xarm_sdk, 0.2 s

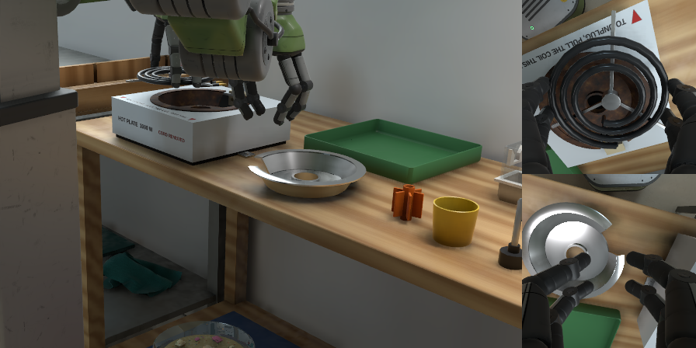R 405 -81 110, 0 0 -100, 0 100 0, 38, tips 18 -27 147, 18 27 147, -18 27 147, -18 -27 147. L 499 171 124, -1 1 -100, 61 80 0, 124, tips 20 70 147, 18 -70 146, -18 -72 147, -18 69 147. Base. Camera -589 -649 384, 82 48 -31, 51 -86 4
right.set_servo_cartesian([405.4, -80.7, 109.7, 179.9, -0.1, 180.0])
right.set_gripper_position(255)
right.move_thumb(18.4, -27.0, 146.6)
right.move_index(18.4, 26.7, 146.9)
right.move_middle(-18.4, 26.7, 146.9)
right.move_ring(-18.4, -26.7, 146.9)
left.set_servo_cartesian([499.0, 170.6, 123.7, 179.9, -0.8, 142.7])
left.set_gripper_position(836)
left.move_thumb(19.6, 69.7, 147.2)
left.move_index(18.4, -70.3, 146.3)
left.move_middle(-18.4, -71.8, 146.7)
left.move_ring(-18.4, 68.9, 146.8)
base.move(0.0, 0.0, 0.0)

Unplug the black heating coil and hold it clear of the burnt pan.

right.set_servo_cartesian([405.3, -80.5, 109.7, 179.9, -0.1, 180.0])
right.set_gripper_position(256)
right.move_thumb(18.4, -27.3, 146.7)
right.move_index(18.4, 27.1, 147.0)
right.move_middle(-18.4, 27.1, 147.0)
right.move_ring(-18.4, -27.1, 147.0)
left.set_servo_cartesian([498.1, 171.3, 133.5, 179.9, -0.1, 142.6])
left.set_gripper_position(736)
left.move_thumb(18.3, 36.1, 150.8)
left.move_index(18.4, -18.3, 148.6)
left.move_middle(-18.4, -19.4, 149.5)
left.move_ring(-18.4, 18.2, 148.4)
base.move(0.1, 0.0, 0.0)
